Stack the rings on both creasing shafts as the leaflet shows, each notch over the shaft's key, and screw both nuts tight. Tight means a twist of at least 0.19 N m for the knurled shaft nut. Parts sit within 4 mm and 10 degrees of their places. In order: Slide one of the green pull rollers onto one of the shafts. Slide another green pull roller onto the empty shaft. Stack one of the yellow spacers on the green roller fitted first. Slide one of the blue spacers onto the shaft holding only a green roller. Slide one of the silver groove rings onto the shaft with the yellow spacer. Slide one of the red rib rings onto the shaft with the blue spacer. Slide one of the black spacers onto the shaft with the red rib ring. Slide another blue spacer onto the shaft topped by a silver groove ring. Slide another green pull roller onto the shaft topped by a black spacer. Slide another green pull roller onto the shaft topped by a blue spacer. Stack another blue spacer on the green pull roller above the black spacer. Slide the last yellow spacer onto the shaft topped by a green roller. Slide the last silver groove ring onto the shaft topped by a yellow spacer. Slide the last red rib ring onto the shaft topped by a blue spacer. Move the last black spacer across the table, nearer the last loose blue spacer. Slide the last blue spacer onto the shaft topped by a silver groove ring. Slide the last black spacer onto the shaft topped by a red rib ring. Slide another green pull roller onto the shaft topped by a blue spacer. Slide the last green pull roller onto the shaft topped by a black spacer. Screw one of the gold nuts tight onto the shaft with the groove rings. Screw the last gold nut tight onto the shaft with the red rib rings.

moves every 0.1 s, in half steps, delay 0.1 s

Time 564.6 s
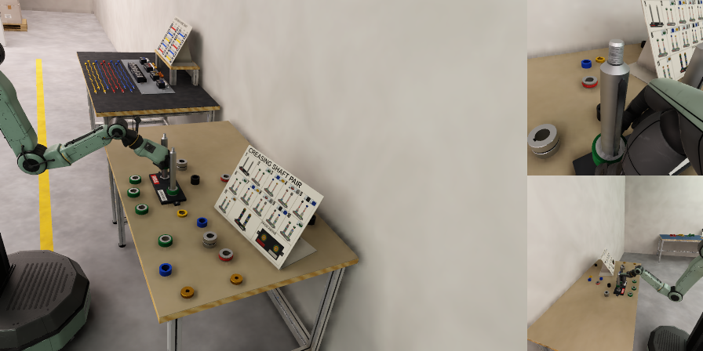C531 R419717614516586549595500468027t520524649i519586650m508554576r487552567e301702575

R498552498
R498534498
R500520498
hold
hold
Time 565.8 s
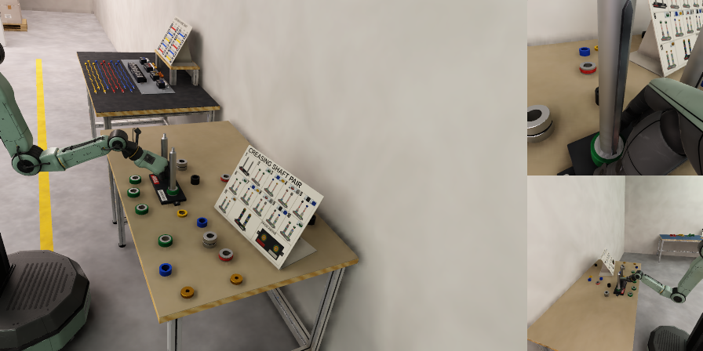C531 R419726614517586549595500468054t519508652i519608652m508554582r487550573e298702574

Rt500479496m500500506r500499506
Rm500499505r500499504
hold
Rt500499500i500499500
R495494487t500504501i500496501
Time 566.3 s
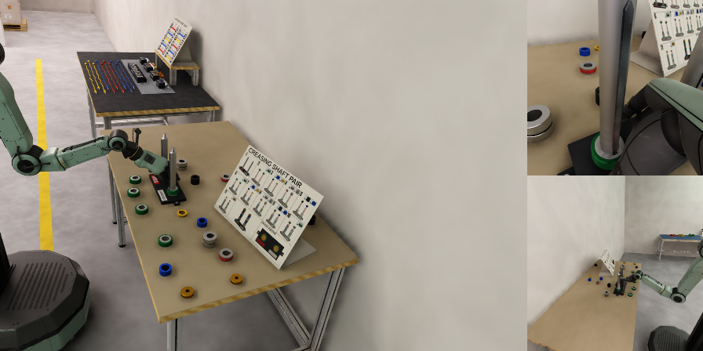C531 R419726614517586549595500468081t519487648i519622649m508552589r487548580e298702575

R489484469t500508501i500493500
R471476455498502500500t500511501i500493499
R449470448496504502500t500510500i500493499
R449470434494504503500t500507499i500493499
R462478418492504503500t500506499i500492500
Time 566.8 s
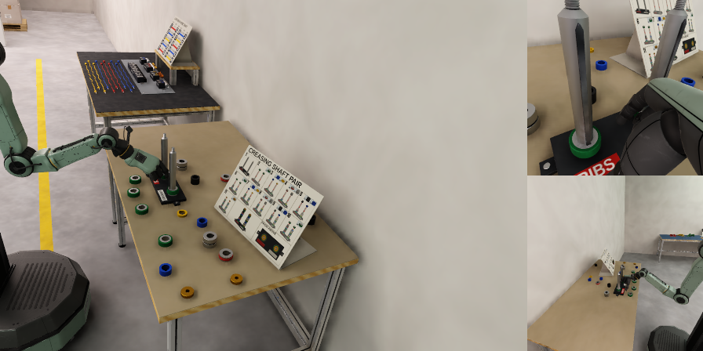C531 R410719601518587546594499465060t520501649i520609650m508552589r487548580e290704572

R494488403492502503500t500507500i500490495
R527492396496498504500t500509499i500489489
R549494397t500509494i501490485
R561496402500496502500t501511487i501496492
R568498407500496500500t502510483i502497492
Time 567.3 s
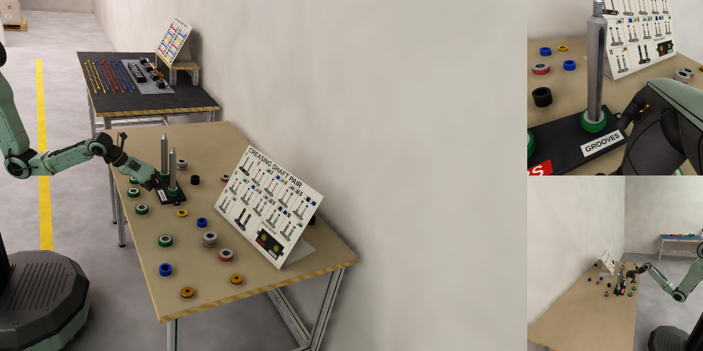C531 R417717574515589544594500467038t520515643i521592636m508552589r487548580e300702567

R574498411502498498500t501505490i501497495
R581500420504500496500t500504494i500499498
R588504425504502496500t500504498i500497500m500500499r500500499
R585512438504502498500t500500498i500500499m499500500r500500501
R577522458504500498500t500499501i500499499r500500501
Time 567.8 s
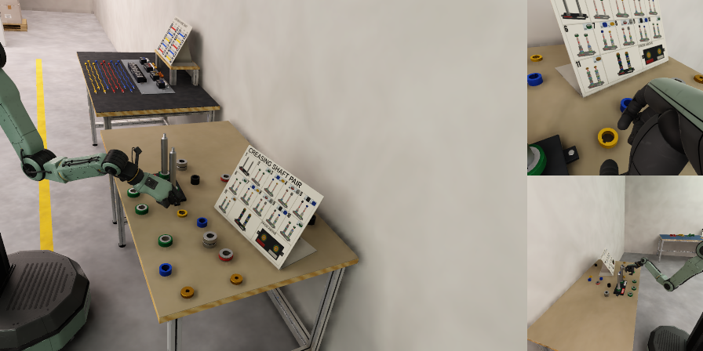C531 R439718552515586548595501468028t521523631i522589631m508552589r487548579e322694556

R556528480502502496500t500503500i501496498m500500498r500500498
R532530499t500501500i500499499m500500501r500500499
R513522509t501500498i500502500
Rt501499498r500500501
Rr500500501
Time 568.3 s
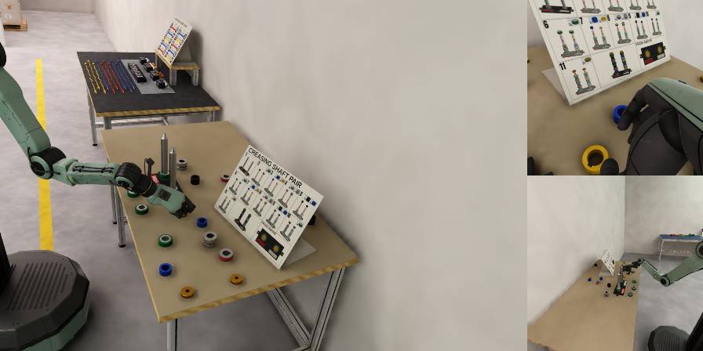C531 R448724550517585549595500468028t522523630i522589630m508552590r487548579e328691554

hold
hold
hold
hold
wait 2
R503518512
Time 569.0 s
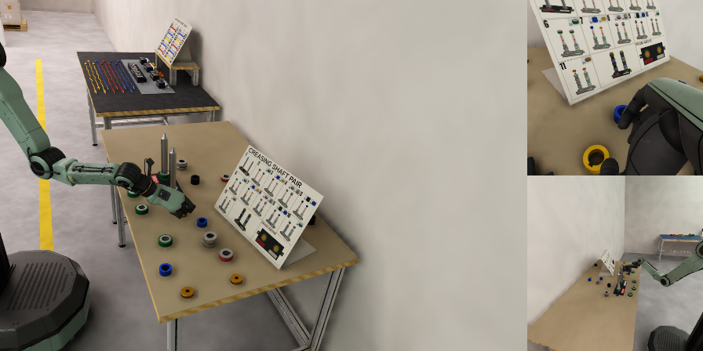C531 R448724551517585549595500467028t522524629i522590630m508552590r487548580e327691555

R503538524500498500500
R505548531
R507544527
R506534523
R505522515
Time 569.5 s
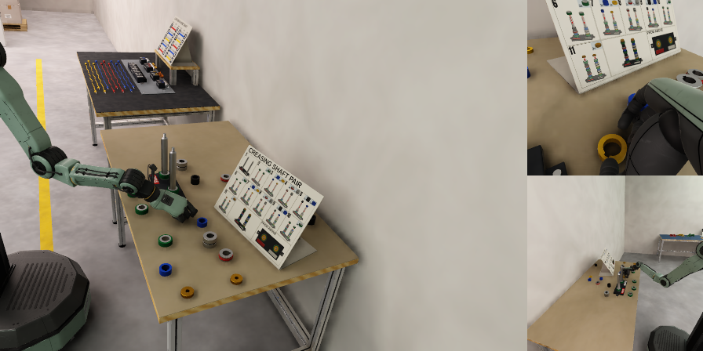C531 R449735558516585549595500469028t522523629i522590630m508552590r487548580e327691557

R501514506
R502506502
R500506502
hold
Rt499499500
hold
Rt500502500i500499500
Rt500504500i500495500
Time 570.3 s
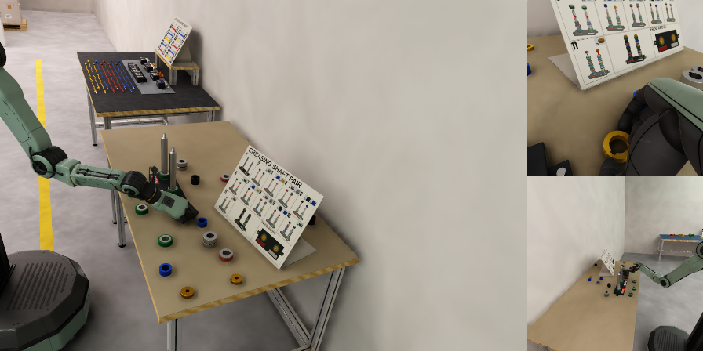C531 R450736558517585549595499468028t522523628i522589630m508552590r487548580e327691558

hold
Rt500505500
Ri500496500
Ri500496501
Rt499498500i500500501
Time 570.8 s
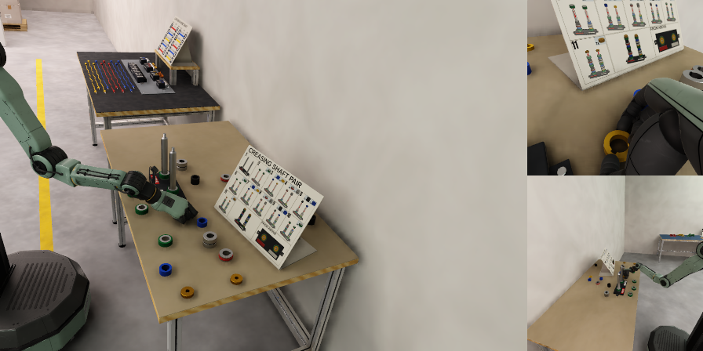C531 R450736559517585549595500468020t523528629i523583630m508552590r487548580e327691558

Rt499501499i500498499m500500498r500500499
Rt500505498i501496498m500499496r500500496
Rt500508498i501494497
Rt500506499i501494498m500500496r500500496
Rt500507499i501492498m501500496r500500497
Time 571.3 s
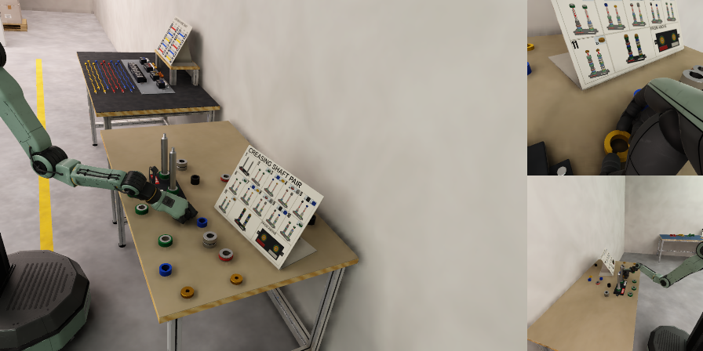C531 R450737559517585549595500468018t523529628i523582629m508552586r487548576e327691558

Rm501500496r500500497
Rt500507499m500500496r500501497
Rm500500496r500501497
R500500500
R500478500m500501497r500501497
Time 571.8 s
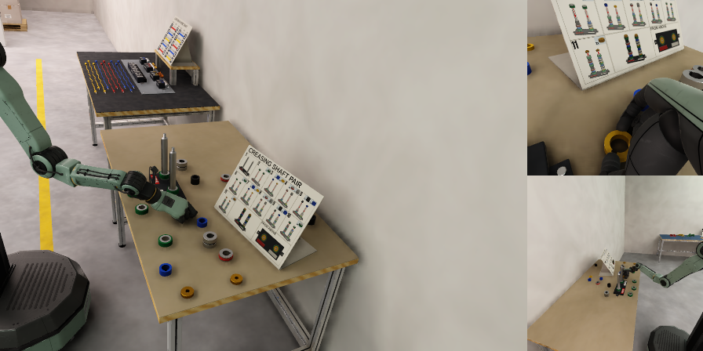C531 R450736558517585549595500468018t523530628i523582630m508552579r487549571e327691558

R500450502502498500500t500506498i501493498r500501497
R497422506502486500500t500503499i501496499m500501498
R493406511502472500500m500501499r500501499
R492398521502456500500i501495499m500501499
R490398533502444500500t500504498i500494498
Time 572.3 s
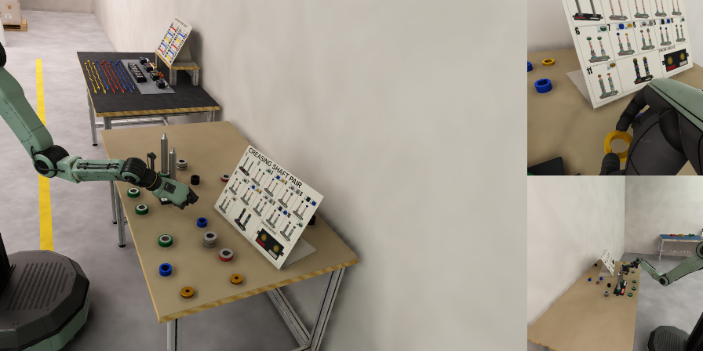C531 R448716562507585552599500487019t523530629i523583630m508554576r487551568e333688555

R492392537500440500500t500505498
R492388539500438502500t500506498i501492497
R492384541500438502500t500507498
R492388541502440502500
R490402539502446500500r500501499
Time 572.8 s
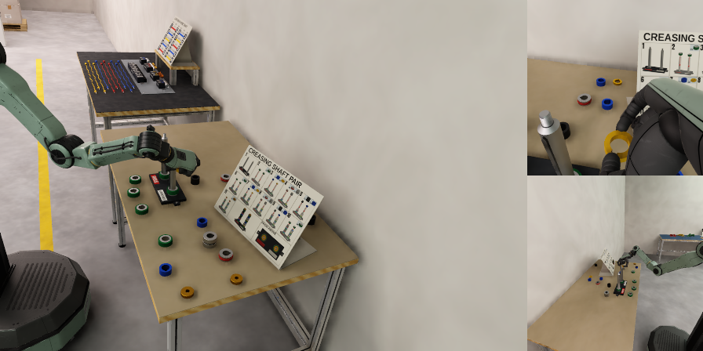C531 R444686572478585547591500542019t523530628i523582630m508554576r487551568e353669550

R488418535500454500500
R487444531500468502500
R487470525502480502500
R492488515502490500500t501504499i501494498m500500499
R498496504500496500500t500502499i500496499
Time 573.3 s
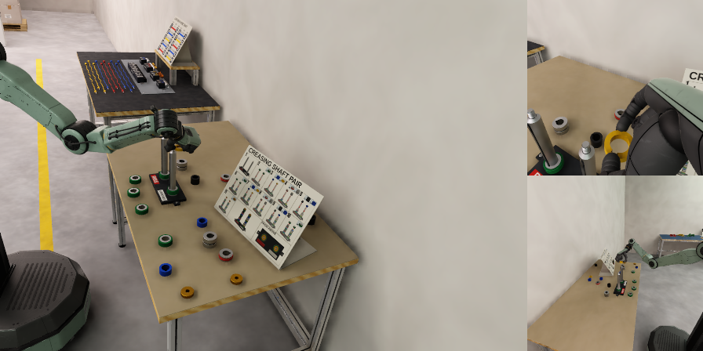C531 R441673579466585540576500565019t523530629i523582630m508554576r487552567e362659551

Rm500500501r500499501
Rt500502499
R498500504r500499502
R484504520
R468510537502500500500
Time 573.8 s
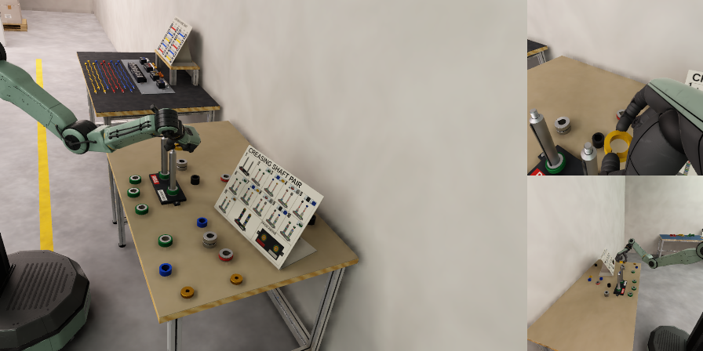C531 R439673581466585539576500565020t523530629i523583630m508554577r487551569e361660552

R464516540t500503499
R470518533t500504499i501495498r500500499
R482522520500500500500i501494498
R493524507t500505498i501493497m500500499r500501499
R498524502t500503499i500496499
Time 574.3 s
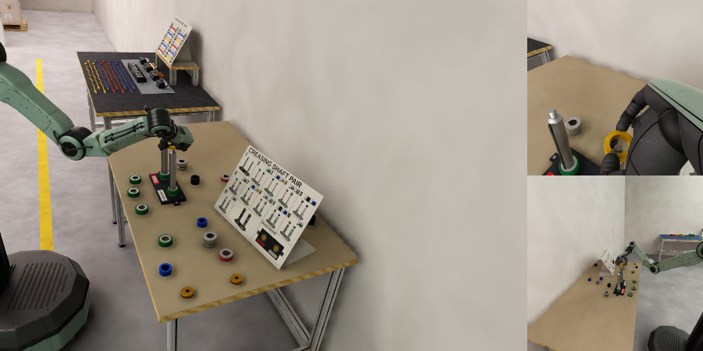C531 R433679588466585540576500565019t523529629i523582630m508554577r487551568e355669556

R500522500
R500522500m500500501r500500501
R500520500r500499501
R500520500
R500520500
